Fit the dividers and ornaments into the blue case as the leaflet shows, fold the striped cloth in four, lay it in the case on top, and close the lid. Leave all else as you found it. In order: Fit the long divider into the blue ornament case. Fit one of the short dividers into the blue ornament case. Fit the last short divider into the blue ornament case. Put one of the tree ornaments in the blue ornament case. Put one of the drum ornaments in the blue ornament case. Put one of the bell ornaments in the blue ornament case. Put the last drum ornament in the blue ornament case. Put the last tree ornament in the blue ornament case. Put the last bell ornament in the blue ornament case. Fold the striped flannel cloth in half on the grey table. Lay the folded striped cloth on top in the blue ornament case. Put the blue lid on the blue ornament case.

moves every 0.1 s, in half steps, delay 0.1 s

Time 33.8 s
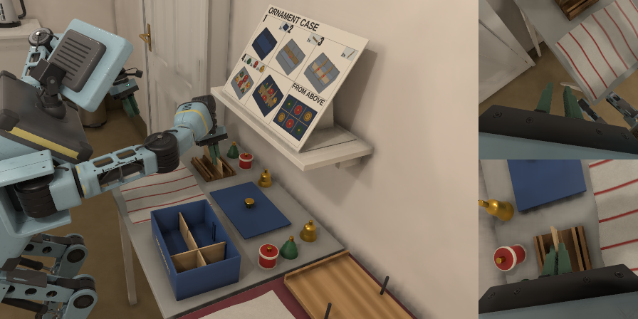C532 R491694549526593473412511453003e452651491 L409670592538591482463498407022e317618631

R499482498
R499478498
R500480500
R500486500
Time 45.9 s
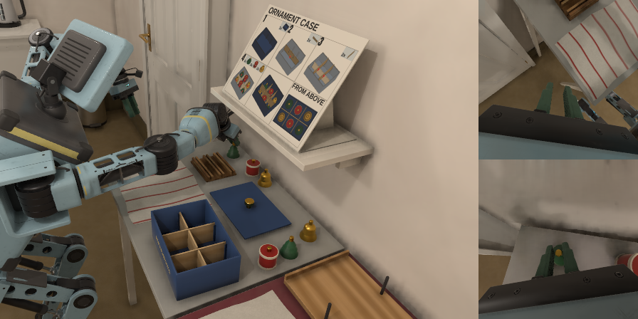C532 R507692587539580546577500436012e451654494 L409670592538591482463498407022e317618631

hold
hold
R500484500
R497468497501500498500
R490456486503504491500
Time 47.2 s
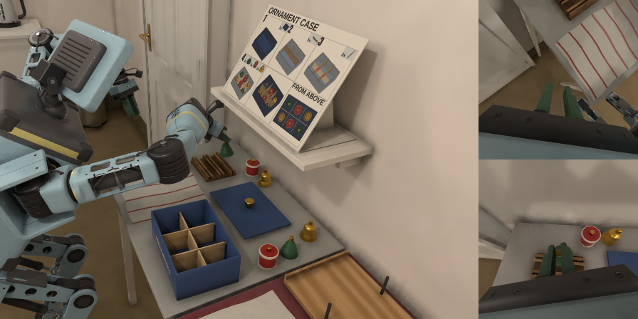C532 R497676560557570543567491426011e462639459 L409670592538591482462497407022e317618631

R475470368500512506500
R476470365498510507500
R478472365498510509500
R478472365498512509500e469498382
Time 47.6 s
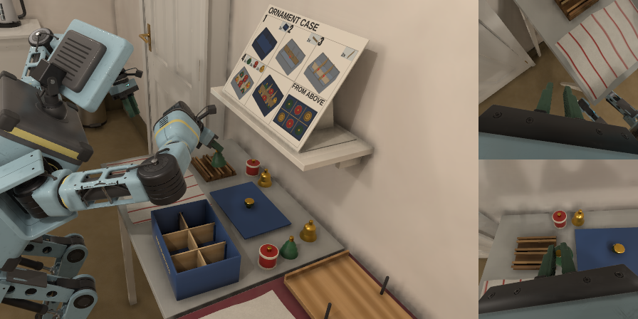C532 R492670531557572539561494421011e461636433 L409670592538591482462497407022e317618631

R476476365498512509500e461506384
R476478365498510509500e459528389
R478484363498510509500e453544393
R480490362498512509500
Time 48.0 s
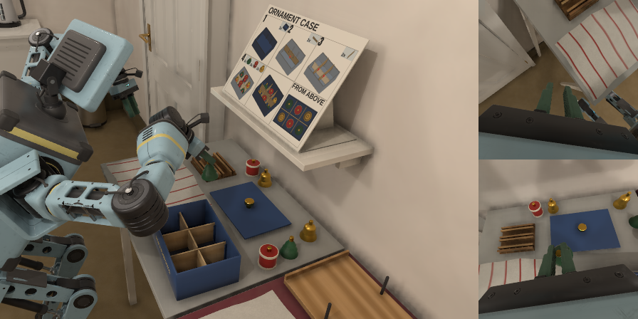C532 R486664501556575534555497416011e453639407 L409670592538591482462497407022e317618631

R479500368498512509500
R481508380498510509500
R485512408
R491512442499504504500
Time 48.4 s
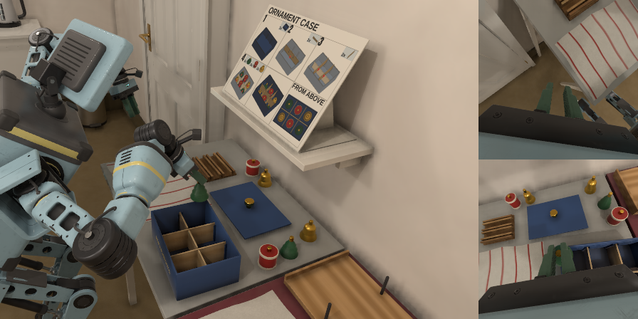C532 R481664474554579529548500412011e439648386 L409670592538591482462498407022e317618631

R498506471
hold
hold
hold
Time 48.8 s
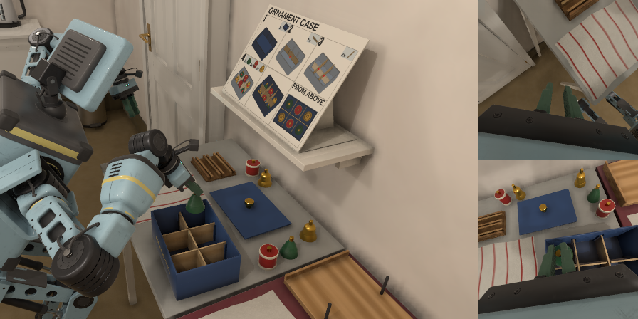C532 R480666466553580528546501411011e433651381 L409670592538591482463498407022e317618631

hold
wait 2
R506514505
R511534507498500499500
R510564505
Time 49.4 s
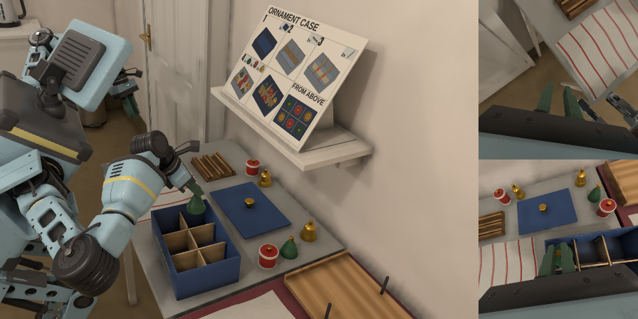C532 R481669466554580527546500411011e434651381 L409670592538591482463498407022e317618631

R504584501
R500588500
R499578498
R500556500
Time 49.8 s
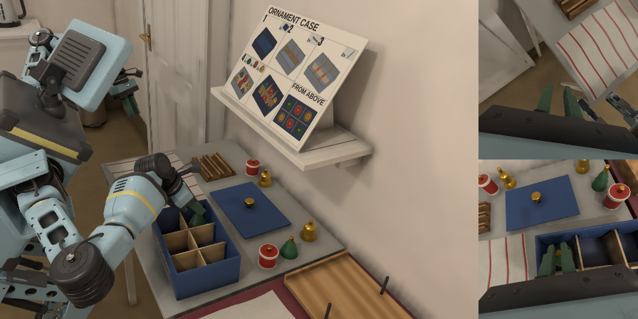C532 R482685467554580527546499411011e432655379 L409670592538591482463498407022e317618631

R500534500500500500515
R498516501
hold
R500498500
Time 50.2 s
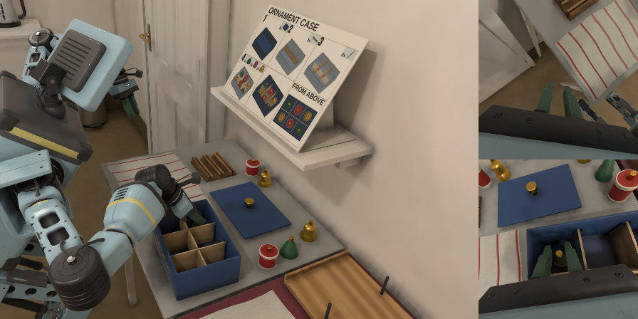C532 R482692467554580527546500411026e431657378 L409670592538591482463498407022e317618631

hold
hold
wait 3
R500482500
R500460500500500500510
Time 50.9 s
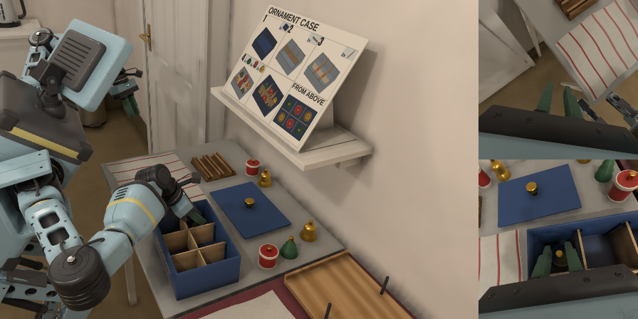C532 R482691467554580527546500411026e431657378 L409670592538591482463498407022e317618631

R501436504
R503422511
R515432535502500499500
R528452565501500498500
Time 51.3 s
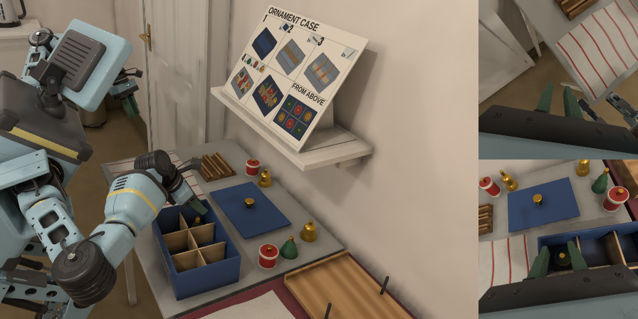C532 R483677469554580528546500411036e436653383 L409670592538591482463498407022e317618631

R541480596501500496500e574470580
R548500619503500495500e580474601
R551512629503500495500e575482611
R553522628504500493500e565490612
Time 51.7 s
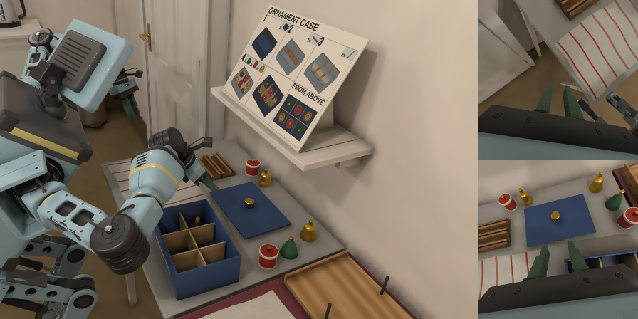C532 R492673490556578529546500411036e453647404 L409670592538591483463498407022e317618631

R553528628
R553530628503500495500
R552532626504500493500
R552532626504500493500
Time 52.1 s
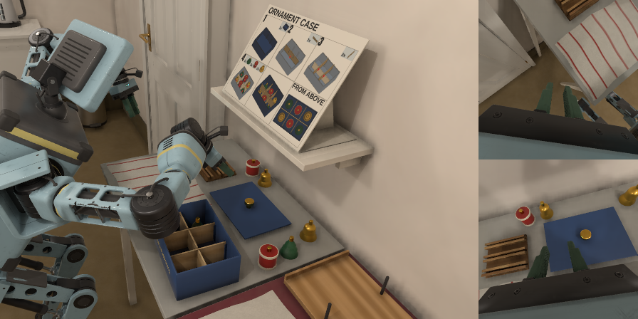C532 R502678515558576529546499411036e461647423 L409670592538591483463498407022e317618631

R551530621503500495500
R545528610503500495500
R532522580503500495500
R521514548
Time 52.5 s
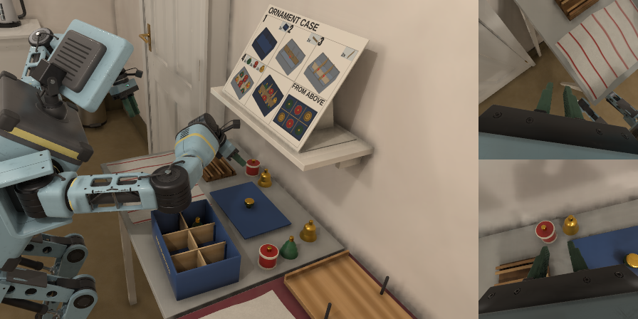C532 R514685543561573531545500411036e465651452 L409670592538591483463498407022e317618631

R513506521
hold
hold
hold
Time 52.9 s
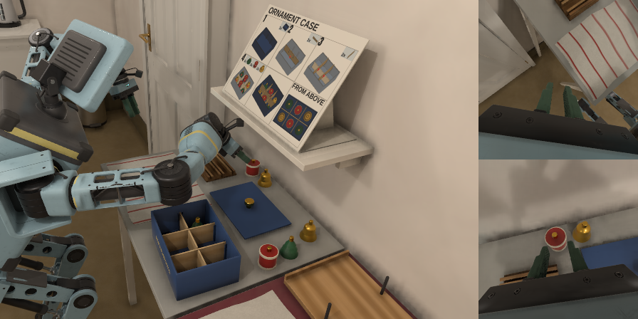C532 R516686548562572531546500411036e465652455 L409670592538591482463498407022e317618631

hold
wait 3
R511504507499500502500
R524508518496500507492
R538516528493498512500
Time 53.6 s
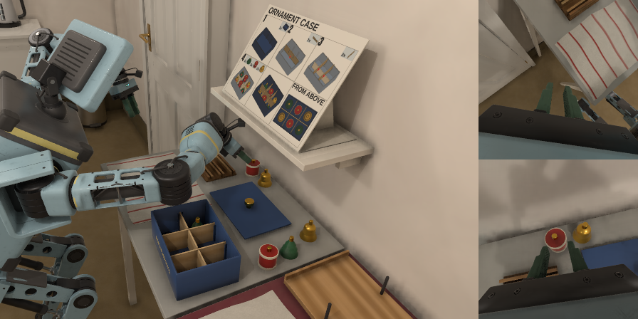C532 R518687549560574530545500411030e464652459 L409670592538591482463498407022e317618631

R545520531492498515500
R536524523495500510500
R523524514
R512516505
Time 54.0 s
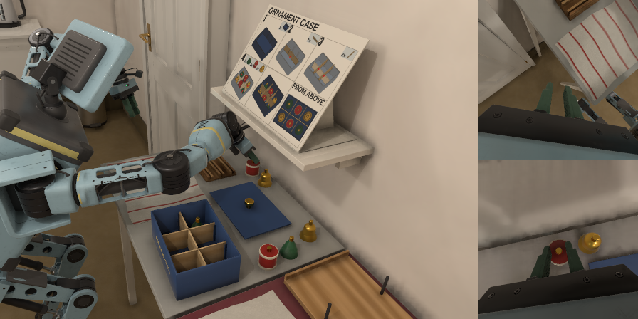C532 R526692555554579528546500411028e462654470 L409670592538591482463498407022e317618631

R504506501
hold
R502506499500500500472
hold
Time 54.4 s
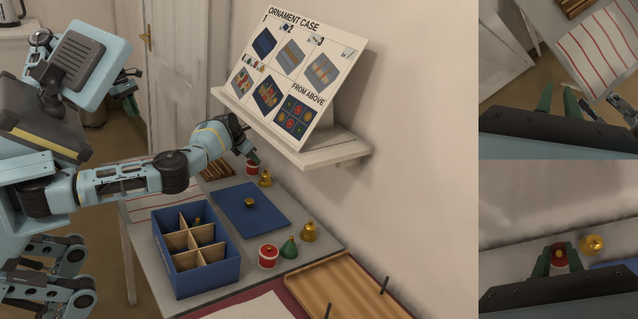C532 R526692555554579529546500411019e462654471 L409670592538591482463498407022e317618631

hold
hold
R502506499498500501500
hold
hold
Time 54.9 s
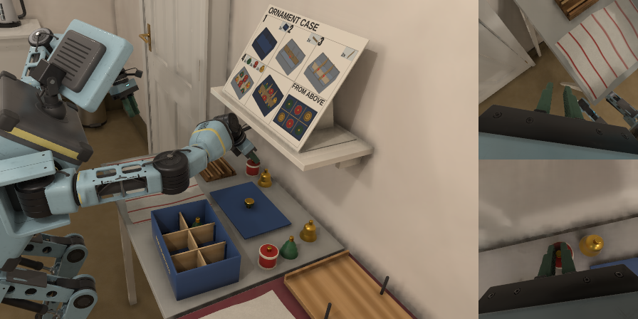C532 R527692555554579529546500411011e462654471 L409670592538591482463498407022e317618631

R499492498
R499478498
R491466492506500492500
R480466481511500486500
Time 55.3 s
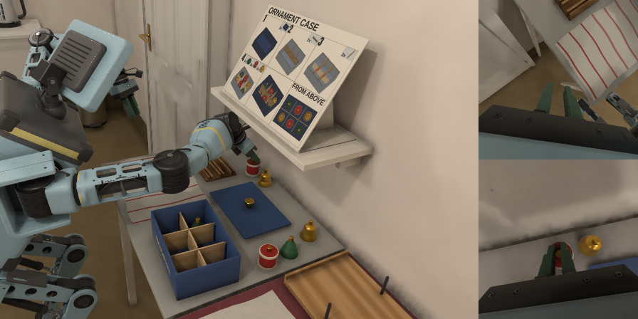C532 R527690555554579528546500411011e462653471 L409670592538591482463498407022e317618631

R468470457513500488500
R456472438514500490500
R453468414510500493500
R454464395505500496500e498480382
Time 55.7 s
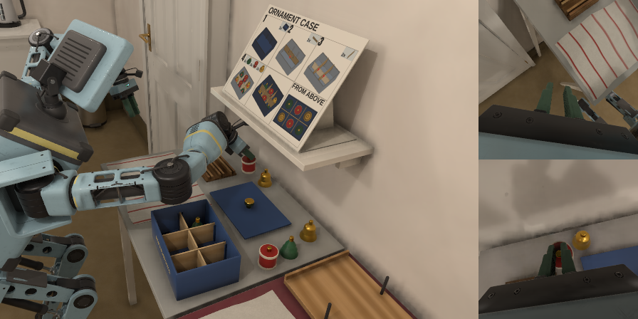C532 R518683544562570535546504411011e465651447 L409670592538591482462497407022e317618631

R459462383500500500500
R462462380497500503500
R466464379
R468462378495500506500
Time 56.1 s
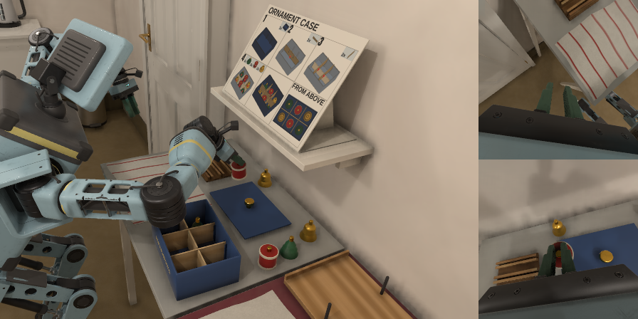C532 R509674519562570536546504411011e461647421 L409670592538591482462497407022e317618631

R467464376495500506500
R467466376493500506500
R469470374493500506500
R469472374494500508500
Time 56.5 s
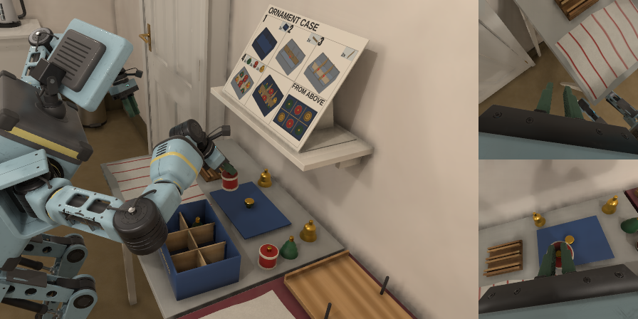C532 R502667492560573533546502411011e450648399 L409670592538591482462497407022e317618631

R468480372494500508500
R466488372493500506500
R468500378493500506500
R469510388493500506500
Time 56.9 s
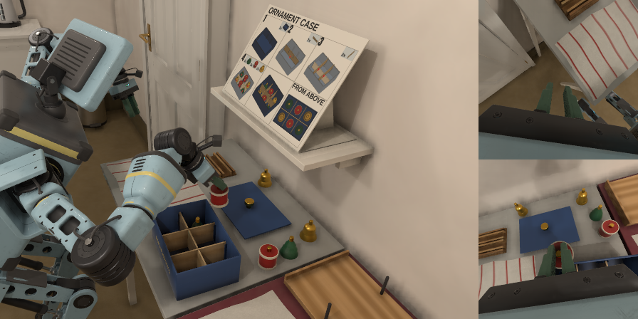C532 R494663465557577530546501411011e434652381 L409670592538591482462498407022e317618631

R476514411495500506500
R485512442
R494506473499500502500
R499502490
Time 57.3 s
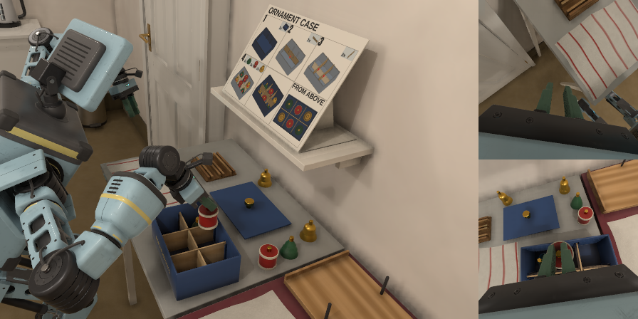C532 R490666448554579528546500411011e423656374 L409670592538591482463498407022e317618631

hold
R500500500
hold
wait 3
R500516500
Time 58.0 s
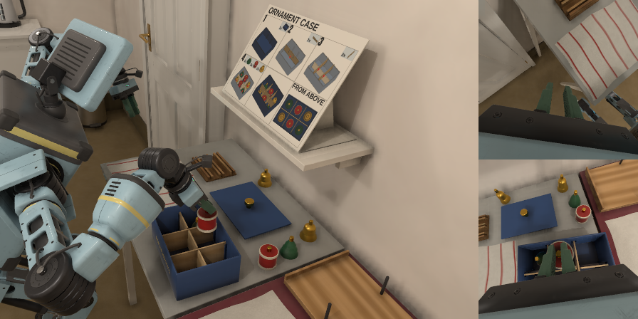C532 R490666448554579528546500411011e423656374 L409670592538591482463498407022e317618631

R501536502
R501566502
R500586500e477518486
R500586500e480516489
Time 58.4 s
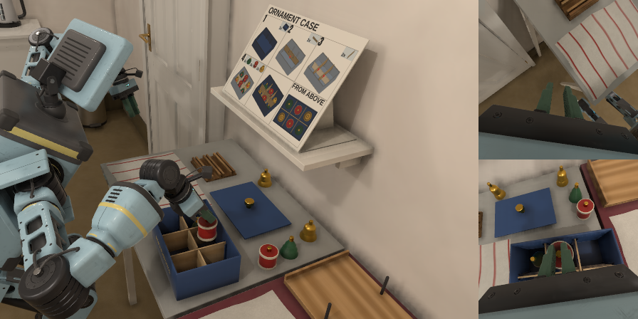C532 R490679448554579528546500411011e419658372 L409670592538591482463498407022e317618631

R500572500e487510491
R500550500e492504494
R498532501498500501515e495502497
R498514501e499500498
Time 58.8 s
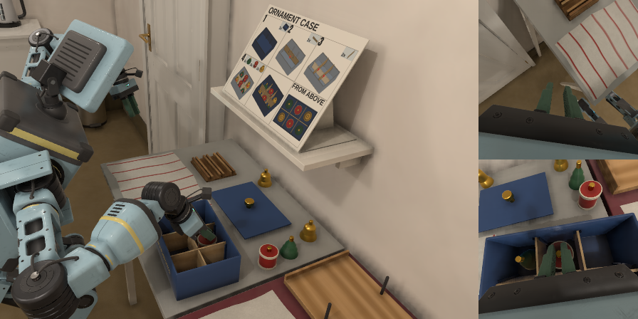C532 R490691448554579528546500411019e417659370 L409670592538591482463498407022e317618631

Re502500499
hold
R500504500501500502500
hold
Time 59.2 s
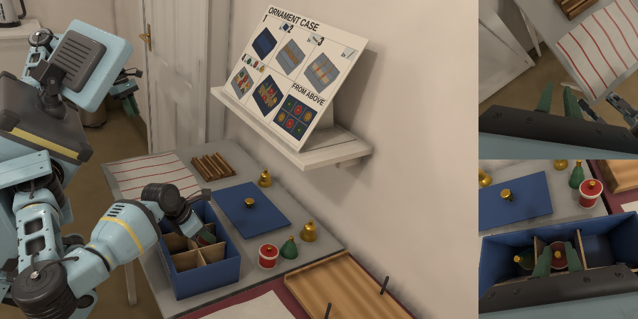C532 R490691448554579528546500411026e417659370 L409670592538591482463498407022e317618631

hold
R501490502
R501470502
R501440502
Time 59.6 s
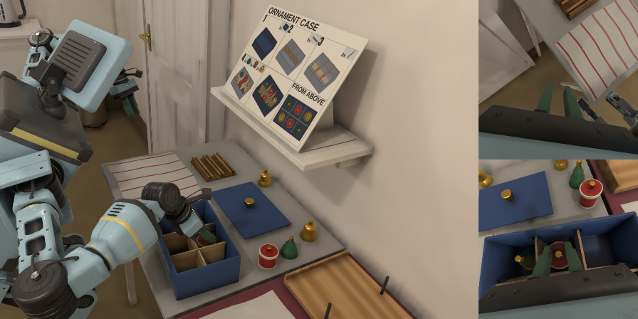C532 R490688448554580528546500411026e418659371 L409670592538591482463498407022e317618631

R502424506500500500510
R509430524
R521448548
R534470578501500498500
